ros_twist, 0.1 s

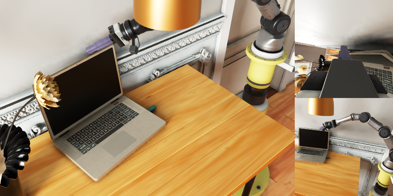R 722 -267 1029, 75 -49 -44, -55 -9 -83, 0. Camera 1162 622 1628, -47 -60 -65, -79 62 0

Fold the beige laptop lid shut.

twist: {linear: {x: -0.006, y: 0.016, z: -0.033}, angular: {x: 0.00, y: 0.00, z: 0.00}}
gripper: {position: 0.000}
